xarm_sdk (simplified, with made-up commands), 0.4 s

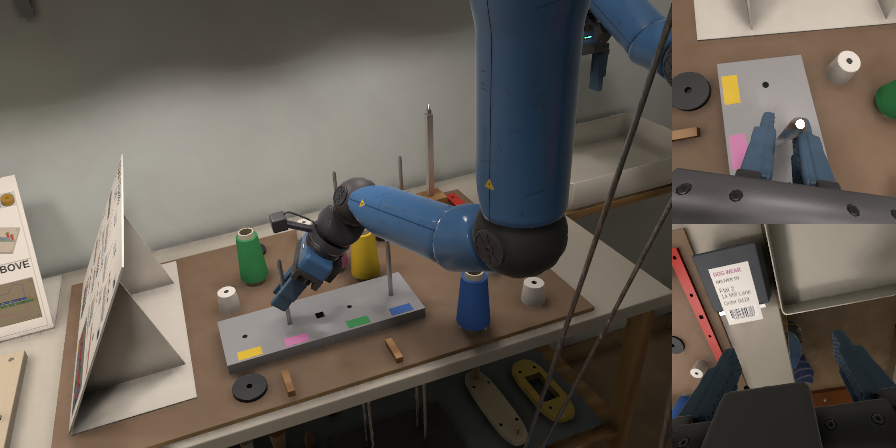R 578 -251 272, 0 0 -100, 0 -100 0, 94. L 403 430 90, 22 60 -77, 94 -34 0, 21. Base. Camera -410 529 694, 84 -21 -51, -30 -95 -10
right.set_servo_cartesian([578.1, -250.7, 271.9, 180.0, 0.0, 0.0])
right.set_gripper_position(850)
left.set_servo_cartesian([403.0, 430.4, 89.7, 180.0, -39.9, 70.3])
left.set_gripper_position(188)
base.move(0.0, 0.0, 0.0)

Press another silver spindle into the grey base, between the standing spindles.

right.set_servo_cartesian([577.6, -251.0, 271.4, 180.0, 0.0, 0.0])
left.set_servo_cartesian([394.8, 407.4, 99.2, 180.1, -39.8, 70.0])
left.set_gripper_position(210)
base.move(-0.1, 0.3, 0.0)
